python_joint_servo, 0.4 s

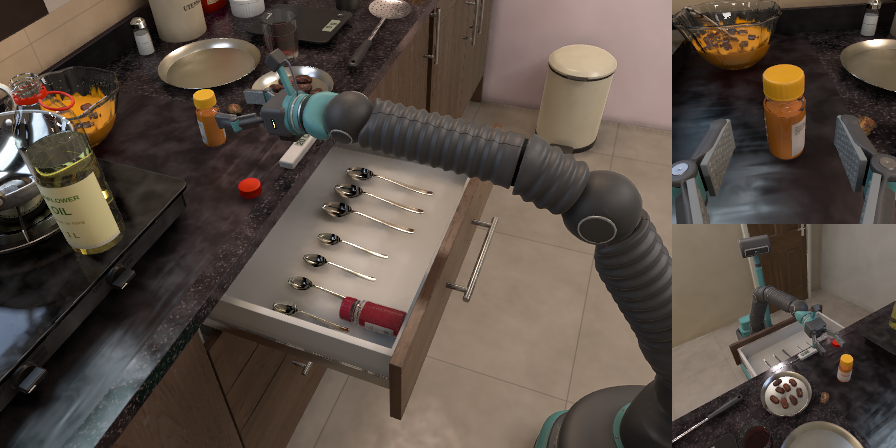R joints -1 27 57 -23 17 -157, 893 -13 233, 98 -10 -18, -10 -100 0, 72. Torso joints 146. Camera 335 710 778, 34 -64 -68, -91 -41 -7
arm.servo_j([-0.016, 0.479, 0.995, -0.396, 0.296, -2.746])
arm.gripper.move(0.072)
torso.move(0.146)

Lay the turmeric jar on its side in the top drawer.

arm.servo_j([-0.011, 0.513, 0.962, -0.448, 0.263, -2.690])
